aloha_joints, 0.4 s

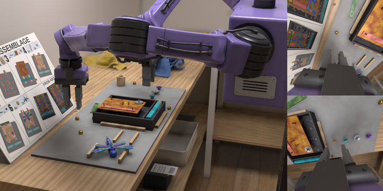R joints 129 28 47 117 -47 -68 86, 424 -103 95, 1 0 -100, 1 -100 0, 41. L joints 103 31 66 78 -48 -91 -7, 586 172 88, -1 -1 -100, -97 -22 1, 25. Torso joints 684. Base. Camera 10 1278 597, 28 -89 -36, -95 -30 1
[1.802, 0.549, 1.159, 1.365, -0.832, -1.592, -0.130, 0.27, 2.251, 0.487, 0.820, 2.034, -0.819, -1.180, 1.506, 0.44, 0.684, 0.000, 0.000, 0.000]

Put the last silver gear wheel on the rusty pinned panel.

[1.801, 0.549, 1.158, 1.365, -0.834, -1.591, -0.132, 0.27, 2.334, 0.757, 0.674, 2.129, -0.897, -1.240, 1.374, 0.44, 0.684, 0.000, 0.000, 0.000]
